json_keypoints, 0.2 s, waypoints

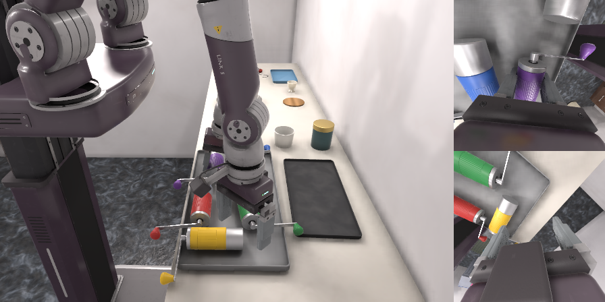R 382 -276 124, 0 1 -100, 71 -71 0, 94. L 303 59 27, -20 0 -98, -98 0 20, 47. Base. Camera 372 -751 576, -4 86 -51, 100 4 -1
{"right": {"points": [382.0, -277.0, 243.9, 342.1, -236.2, 124.0, 422.9, -316.6, 123.8]}, "left": {"points": [326.6, 58.6, 144.4, 269.7, 58.8, 33.5, 335.5, 59.1, 20.1]}, "base": [0.0, 0.0, 0.000]}

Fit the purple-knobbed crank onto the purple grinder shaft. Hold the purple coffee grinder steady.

{"right": {"points": [382.3, -277.1, 243.7, 342.3, -236.2, 123.8, 423.1, -316.7, 123.7]}, "left": {"points": [325.8, 58.3, 144.7, 261.3, 58.6, 35.4, 342.8, 59.0, 18.9]}, "base": [0.0, 0.2, 0.000]}
